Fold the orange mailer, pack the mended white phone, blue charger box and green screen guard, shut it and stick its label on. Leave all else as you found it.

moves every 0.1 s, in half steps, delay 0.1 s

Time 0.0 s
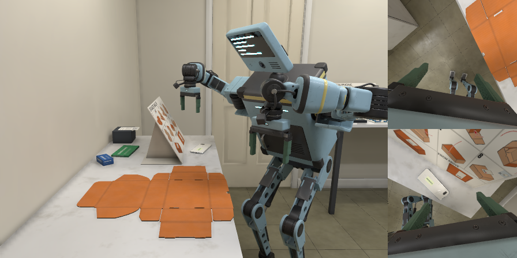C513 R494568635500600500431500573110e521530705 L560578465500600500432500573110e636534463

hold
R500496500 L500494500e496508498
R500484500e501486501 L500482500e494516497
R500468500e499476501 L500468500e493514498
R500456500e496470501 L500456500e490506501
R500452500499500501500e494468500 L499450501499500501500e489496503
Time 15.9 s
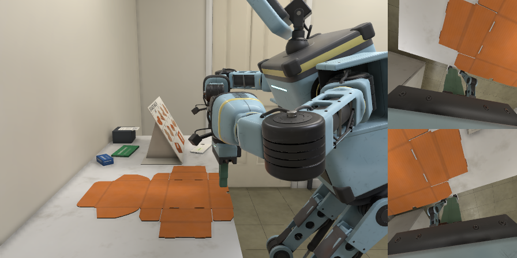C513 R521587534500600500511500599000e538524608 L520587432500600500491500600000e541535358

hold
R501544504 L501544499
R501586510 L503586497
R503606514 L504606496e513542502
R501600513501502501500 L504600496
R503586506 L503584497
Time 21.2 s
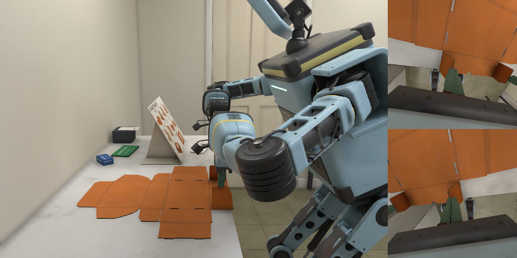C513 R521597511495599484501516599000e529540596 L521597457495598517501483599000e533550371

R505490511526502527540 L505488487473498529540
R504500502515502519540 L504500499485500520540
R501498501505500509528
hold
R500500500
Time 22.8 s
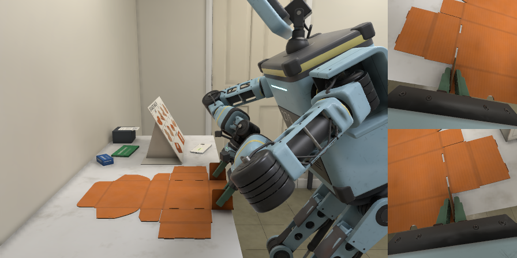C513 R519611513443582502503500600004e524550582 L519611452443582501502500600005e534559377

hold
hold
R500496500502500473500 L503498494498500472500
R503492497502498448500e495456521 L506494489497500445500
R504494496503498434500e495452521 L509494486499500432500
R507494496501498429500 L512496486497498428500
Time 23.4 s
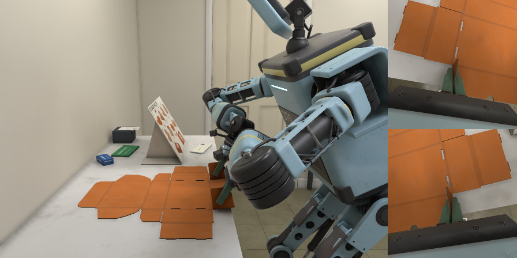C513 R519610513459591501502500600002e524546584 L519610452458591501502500600002e533556376

R507498496502500426500 L513498485496500426500
R506500494503500425500 L510500485496500424500
R506504494503498425500 L509504483496500424500
R506508494503498425500 L510506485496500424500
R506510494503498428500 L512510483497500425500
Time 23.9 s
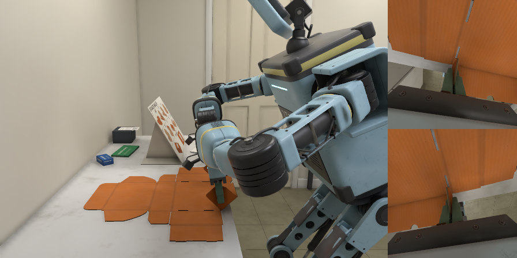C513 R520608510523597499501500600002e522542583 L521608450522598501500499600002e530551376

R509512495503498428500 L512512483497500425500
R510516493503498428500 L514514483499500426500e485530551
R510518493503498431516 L514516483499502429516e479516556
R509514497504498455500 L510512487498502452500e482504542
R507508499502498482500
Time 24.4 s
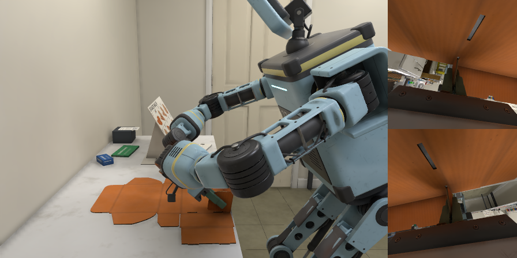C513 R521610507578562500500500600008e519553567 L523610446578562501499500600011e526556388

hold
hold
R499500499 L500500500500500500500
hold
hold
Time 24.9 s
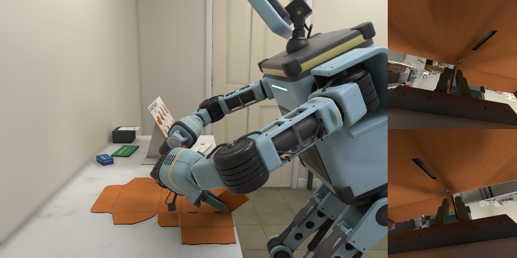C513 R522611507583555501499499600018e520555564 L524611446583556501499500600018e525556390

hold
R480492502498500530500 L477494497499500528500
R453486509499500559482e489442549 L454486489499500557482
R419482531500504569500e493428559 L423484463496498568500
R397490552503506567500e502440559 L402492439494494564500
